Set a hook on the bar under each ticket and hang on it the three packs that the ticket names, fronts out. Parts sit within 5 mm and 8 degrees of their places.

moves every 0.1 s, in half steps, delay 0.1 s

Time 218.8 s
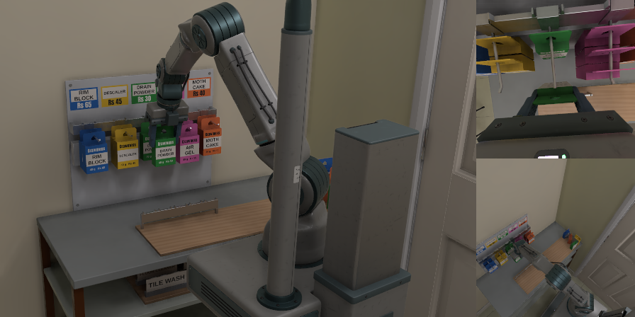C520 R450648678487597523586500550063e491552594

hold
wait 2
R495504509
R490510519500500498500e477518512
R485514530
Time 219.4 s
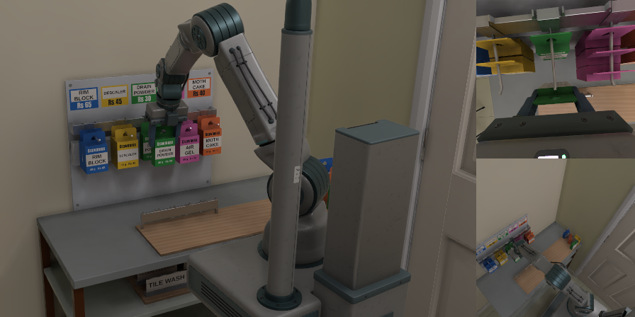C520 R449649679487597522587500550063e491552594

R483512532
R481508536
R482506538
R480504538
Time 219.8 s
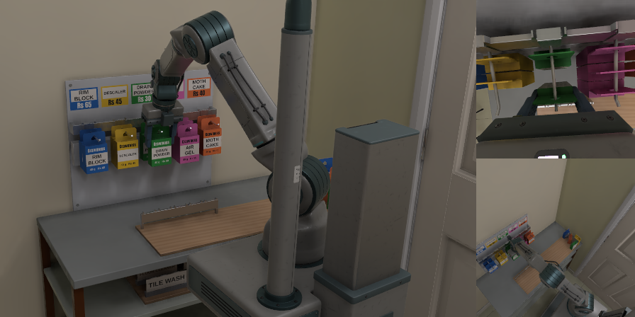C520 R445651686488597522586500550063e486557599

R481502534
R486502523
R493504515
R497502506
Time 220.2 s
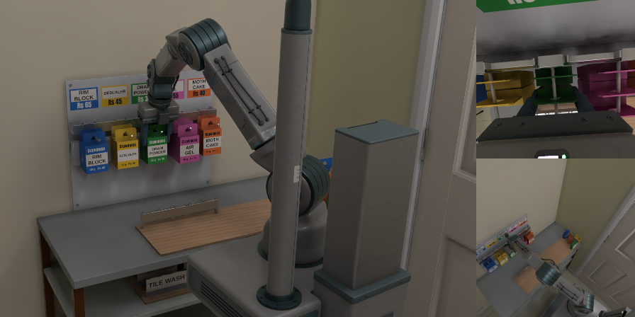C520 R442652692488597522586500550063e483562604

hold
hold
R500500500500500500512
hold
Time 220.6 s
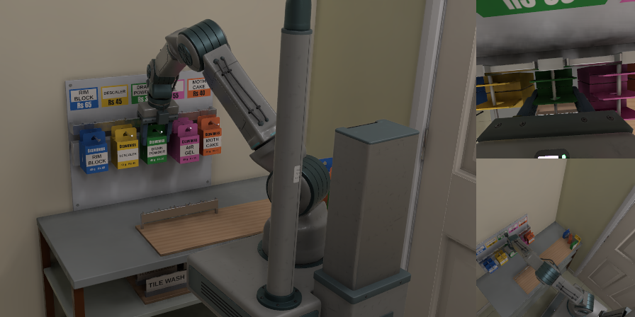C520 R442652693487597522587500550065e482563605

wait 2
R502498498
R505490489
R512478479
R524454459
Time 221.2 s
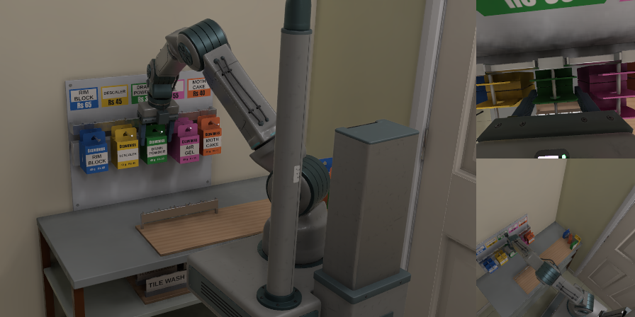C520 R442652692487597522586500550075e483562604

R536436442
R550426435
R565434441
R584462472
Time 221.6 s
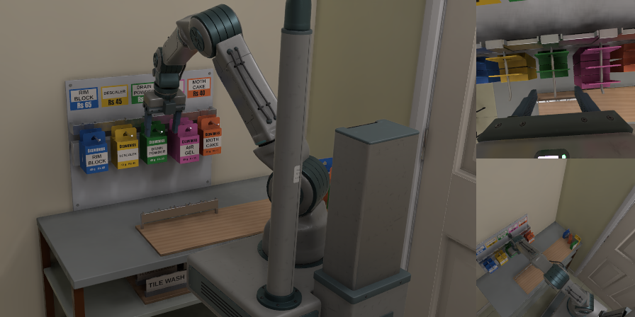C520 R449640682487597523586500550075e491551594

R603492506e548476493
R612518535498502500500e532492517
R615532549
R616538555
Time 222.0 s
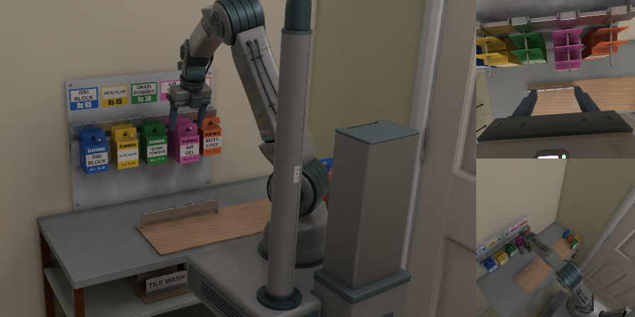C520 R469636681487597523587500550075e502545591

R618538557
R618538557500502498500
R616538555
R616538555502502500500
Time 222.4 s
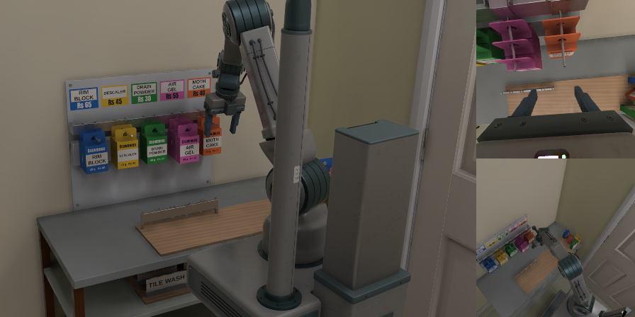C520 R493644693488597522587500549075e507547602

R616536555
R618536555e531530567
R616538555500502500500
R616538557
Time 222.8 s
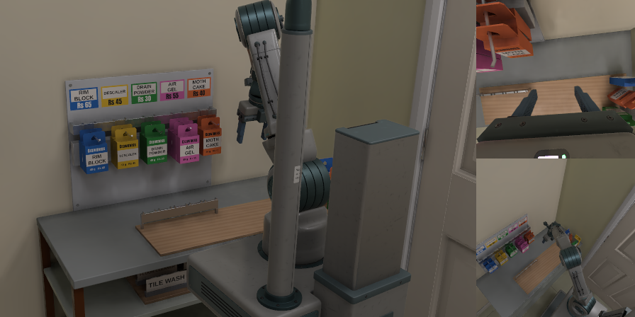C520 R517652704488597522587500549075e514552615

R618538555
R618538555
R616538555
R616536555502502500500
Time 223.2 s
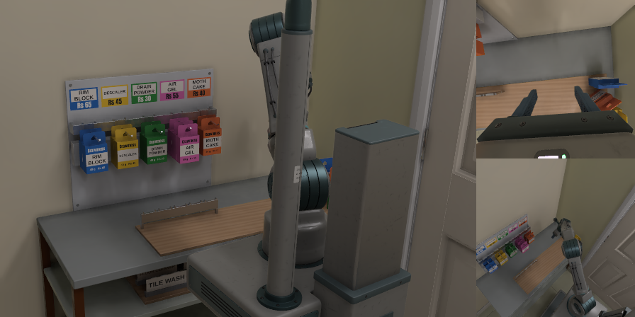C520 R542660716488597522588500548075e524561630

R616536555e558564561
R608534552e556566557
R593532545500502498500e557562547
R569522531e545546530
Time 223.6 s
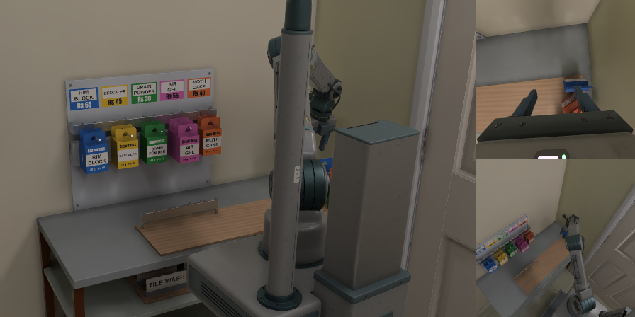C520 R565668728488597523588500547075e537574643

R542514520
R517504510
hold
hold
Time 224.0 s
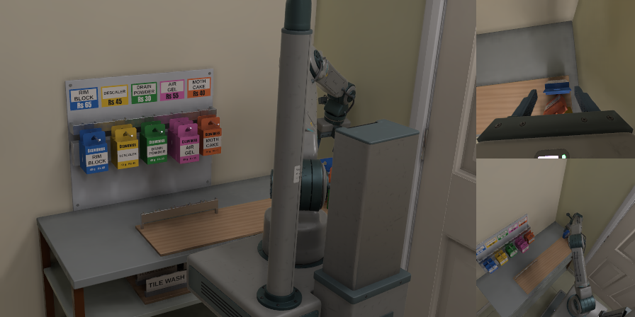C520 R576672733489597522589500546075e544581648

hold
R502510500
R502522500
R502544500
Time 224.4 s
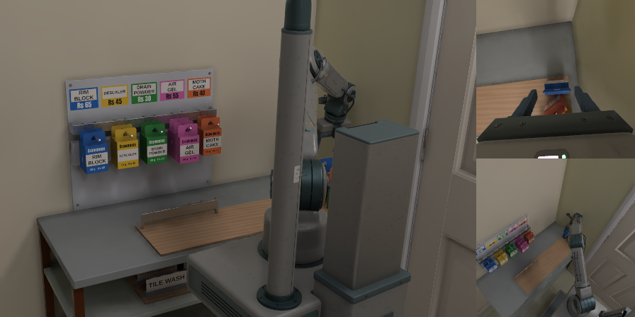C520 R576672733489597523589499546075e544581648

R500558500
R500562500
R500554500500500500497
R500540500500500500496
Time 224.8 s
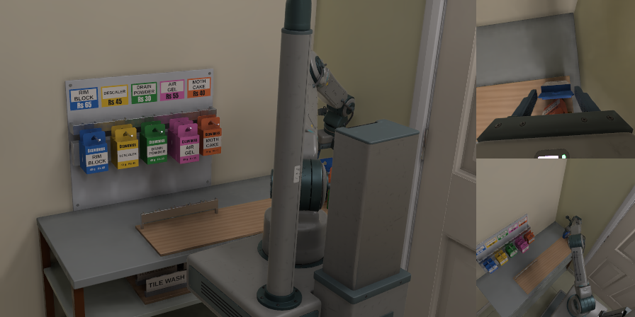C520 R576683733489597523589500546075e545586651

R502524500502500500497
R500510500
R500502500500500500497
hold
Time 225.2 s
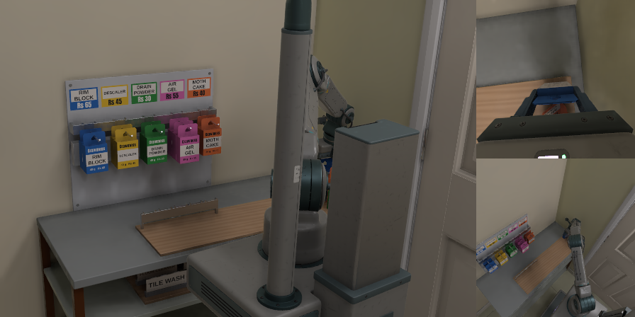C520 R576689733489597523589499546069e546589652

R500500500500500500497
hold
R500498500500500500497
R498486498
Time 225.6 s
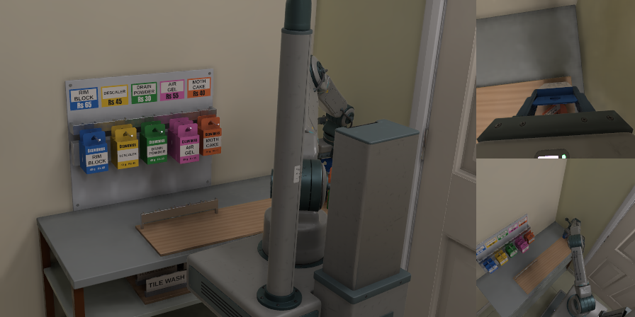C520 R576689733489597523589499546063e546589652

R489472495
R462460484
R433458471e449446473
R403462457e434436464
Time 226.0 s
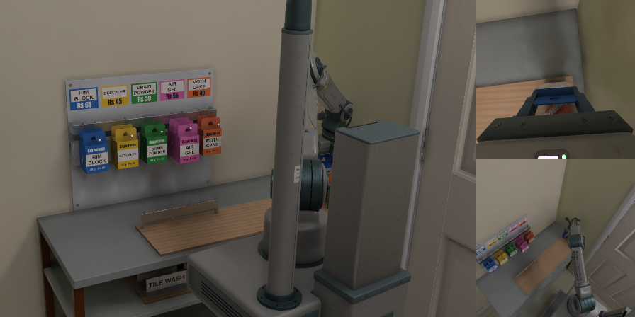C520 R573684731489597523589499546063e544585650

R388470449e429434457
R382476445500498500500e431438451
R382476445e433446448
R382476445e434452446
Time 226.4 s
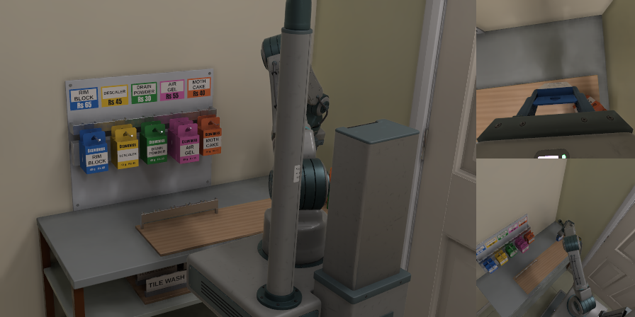C520 R551677722489597523588499547063e529571641

R382474445
R380476446
R380476446498498502500
R380476446
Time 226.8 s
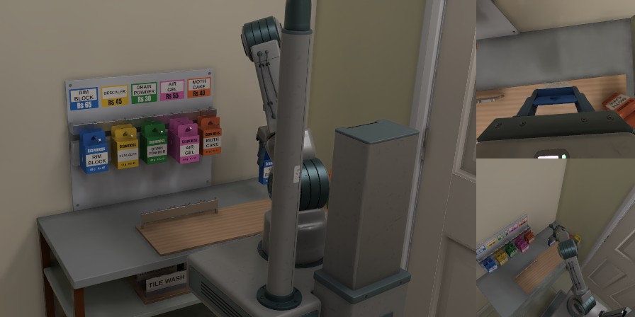C520 R527672710489597523588499547063e516561629

R382474445
R382474445e442478437
R382476445
R380476446500498500500
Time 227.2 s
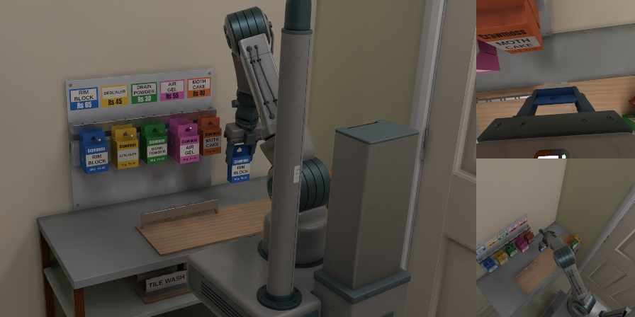C520 R502667698488597523588500548063e506555616

R382476445
R382474447
R382476447
R380476446
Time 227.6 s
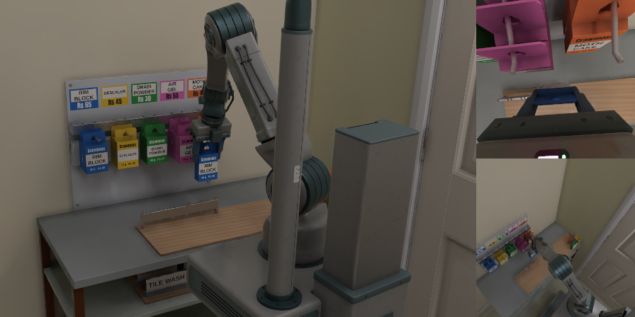C520 R477662687487597523587500549063e496552603

R382476445498498500500e452506446
R382476445
R382476447
R382474447
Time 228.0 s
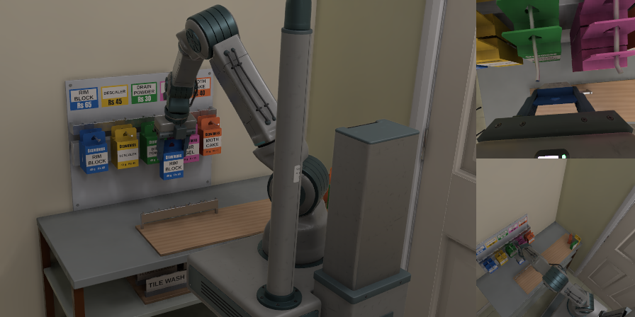C520 R453657675487597522587500549063e487553592

R382474445
R384476447500498500500
R391478451e458528464
R405480459
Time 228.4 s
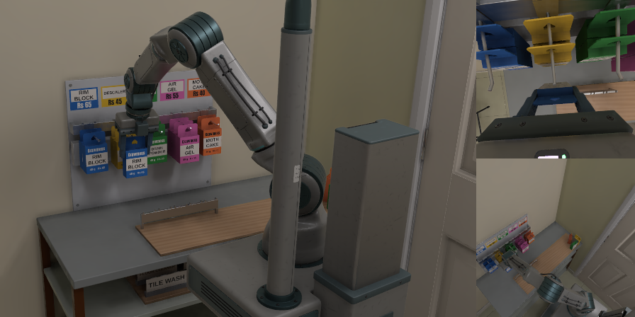C520 R428652663487597522587500550063e479557584

R424484465
R449488477
R471494487
R485498495
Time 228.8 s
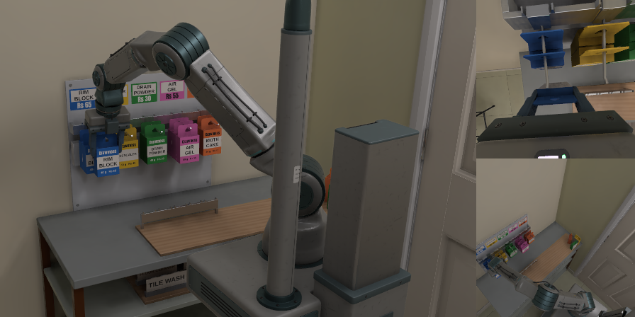C520 R412648656487597522587500550063e472562579

R496498498
hold
hold
hold
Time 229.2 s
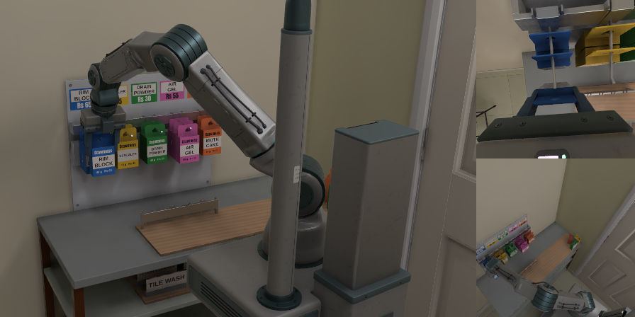C520 R410648655487597522587500550063e472562579

hold
R497504508
R492508517
R486512523
R484512526
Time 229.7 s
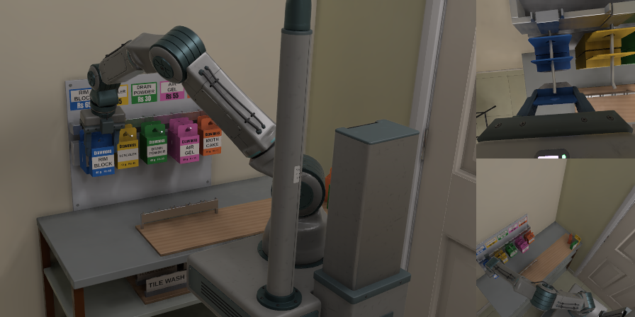C520 R409649657487597522587500550063e471564580

R486512525
R488512525
R492508517
R495506511
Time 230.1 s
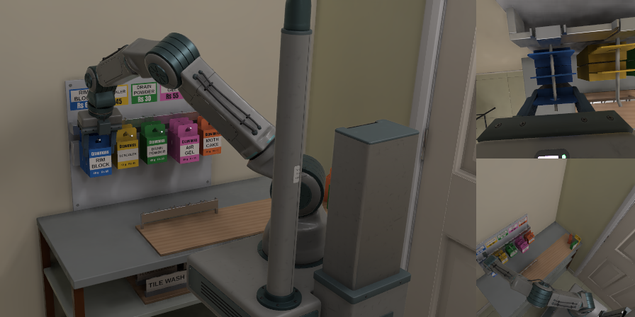C520 R406652662487597522587500550063e468568585

hold
hold
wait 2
R500500500502500500512
hold
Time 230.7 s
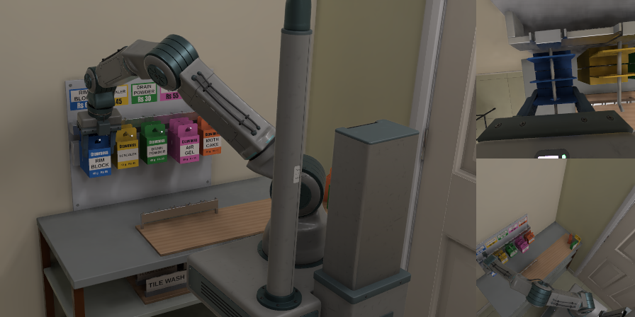C520 R405652663487597522587500550063e467569586

hold
hold
R502492498
R505480491498504500500
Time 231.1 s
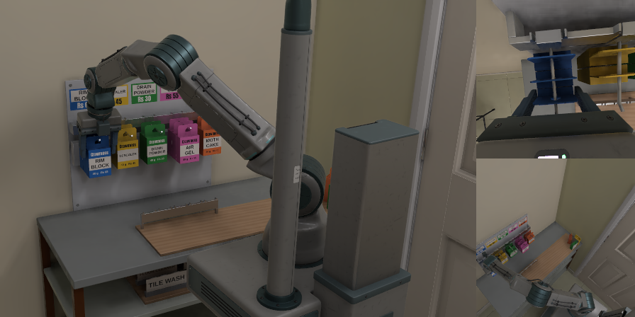C520 R405652663487597523587500550075e467569585

R512456481498510500500
R519428468500516500500
R530410463500522500500e529458453
R545410465500526500500e533458452
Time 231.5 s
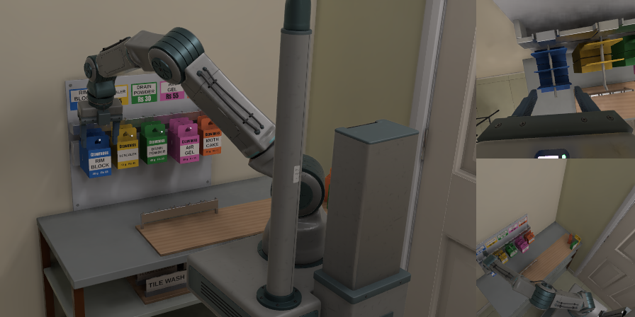C520 R408641658489597523590500543075e470564581

R565436486500532500500
R587474509500540500500
R608506532498546498500
R621524542498548498500
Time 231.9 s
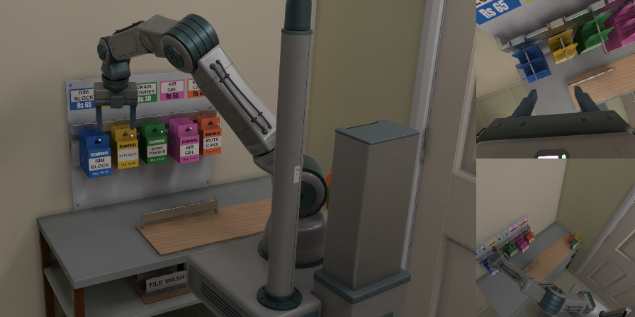C520 R423631657495597526598501519075e477556573

R625530548500550500500
R627532548500550500500e505498510
R625532548500550500500
R625534546500550498500
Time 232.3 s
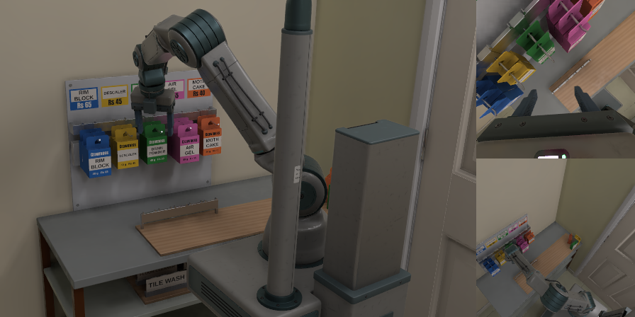C520 R449637667504597525599501483075e481554575

R625532546500550498500
R625532546500550500500
R625532546500550500500
R625532546500550498500e487522554
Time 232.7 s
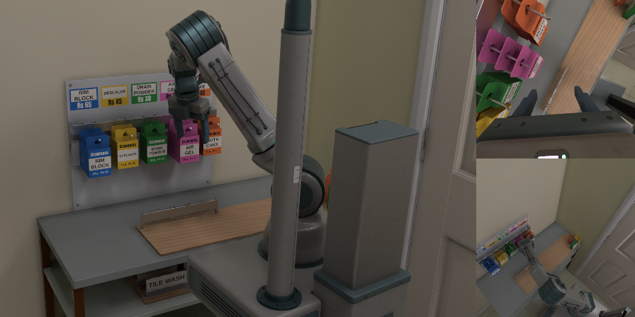C520 R475644677512597522586501449075e480555582

R623530546500550498500e486528560
R623532544500550500500e493530569
R625532546502550500500
R625532546502550500500
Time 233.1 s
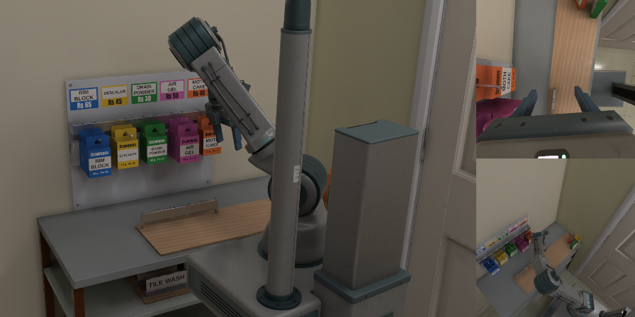C520 R501651687519597516562500422075e479560595

R623532544500550498500
R623530544500550500500
R623530544500550500500
R623530544500550500500e536556595
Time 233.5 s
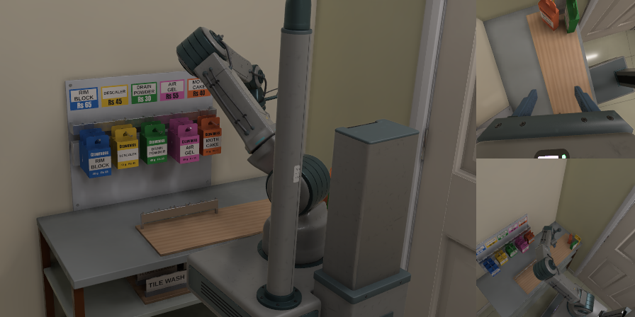C520 R527657696524597508530500405075e482568613

R623532546500550498500
R621532546502550498500
R623532544502550500500
R623530544502548500500
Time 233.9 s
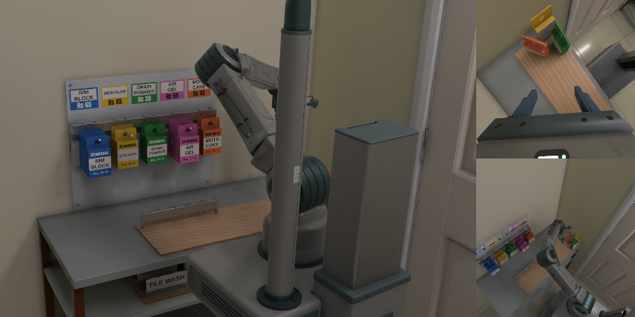C520 R553664706526597498493500400075e491581633

R617530543500546500500
R606528540500544500500e587568568
R585522530502536500500
R556514521502524500500
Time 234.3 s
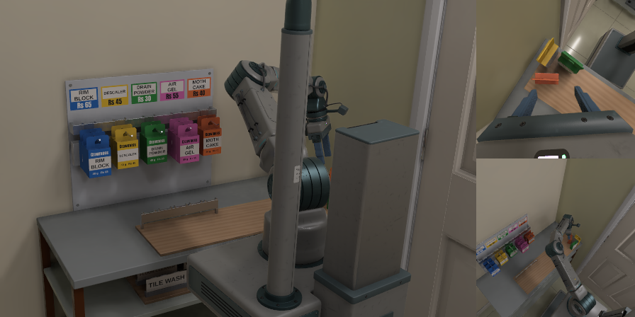C520 R576670715524597490461500408075e509594650

R529506511502512500500
R513504505
R502500502
hold
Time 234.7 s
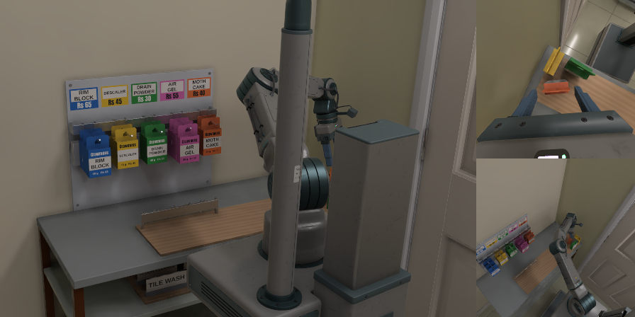C520 R582672717523597489454501411075e517599654

hold
hold
R500518498
R502538498
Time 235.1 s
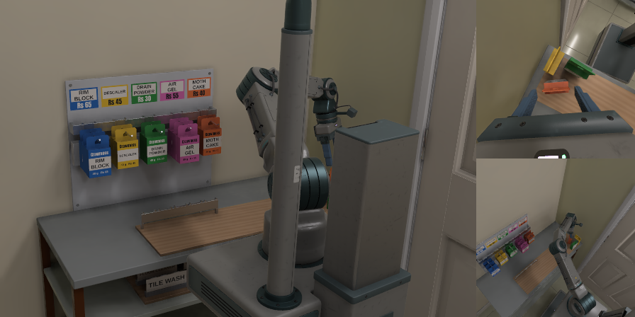C520 R582672717523597489454501411075e517599654

R502562500
R502574500498500500497
R500564500
R500542500500500500497
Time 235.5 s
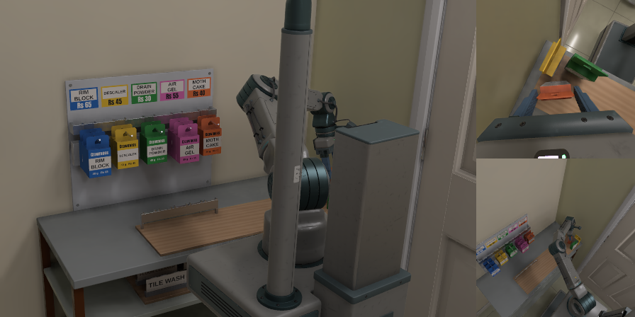C520 R582685716523597488454500411072e517604656

R500518500
R500508498500500500497
hold
R500500500500500500497
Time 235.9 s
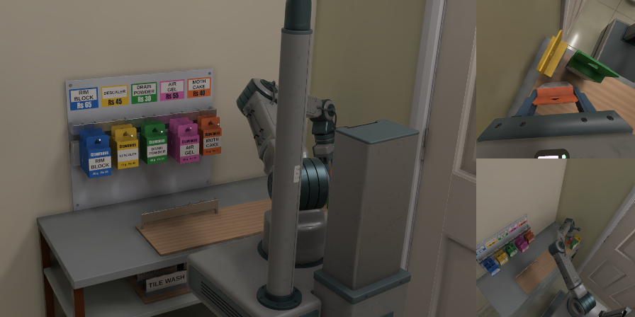C520 R582689716523597488454500411066e518607657

hold
R500498500500500500497
hold
R500496500
R496484500500498500500
R490470499500492500500
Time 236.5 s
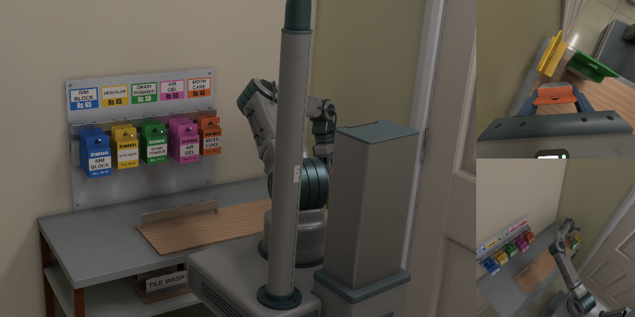C520 R582689717523597488454500411062e518607657

R463456494500468500500e455460476
R433446491500444500500
R404446487502424500500
R394452484500412500500
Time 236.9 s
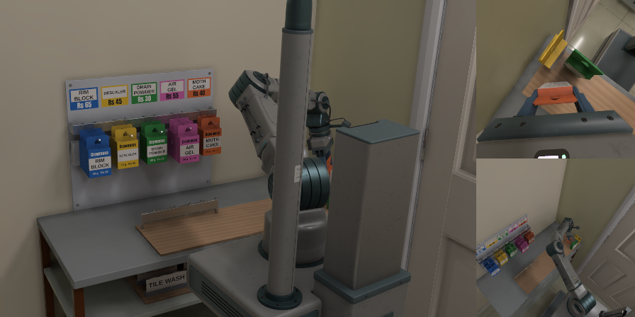C520 R575681716525597493474500403062e510599652

R388456483500406500500
R386456485500406500500
R384456485500406500500e470416423
R384458483498406500500
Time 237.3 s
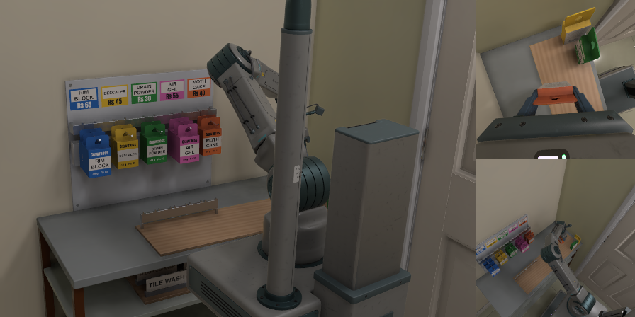C520 R552671712524597511538501408062e498579636

R382458484498406500500
R384456481500406500500
R384456481500406500500
R382456482500406500500
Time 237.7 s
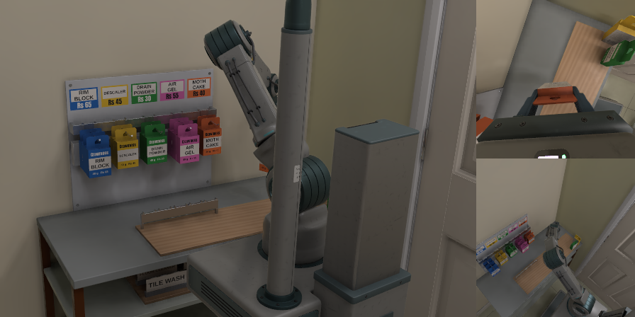C520 R527662709512597523588500452062e497563621

R384456481500408500500
R388458481500410500500
R404464481500422500500e518480478
R424472485500438500500
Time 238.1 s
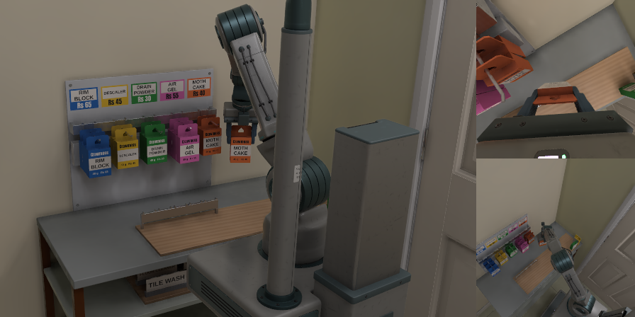C520 R503653704496596526599500517062e503553612

R447482489500458500500
R467488493498474500500
R486494497
R496498500500496502500
